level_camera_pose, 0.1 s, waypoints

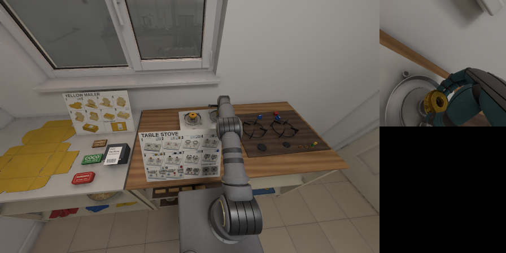R 220 643 706, 1 100 2, 31 -2 95, 38, tips 12 13 104, 20 63 105, 5 64 105. Base. Head -6 49. Camera 755, 0 75 66, 100 0 0
R555661427501600502531498595038t500500500i500500500m500500500 B500500500 E500500

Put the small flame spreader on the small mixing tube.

R555660427500600501531499595042t500498500i500503500m500503500 B501501500 E497497
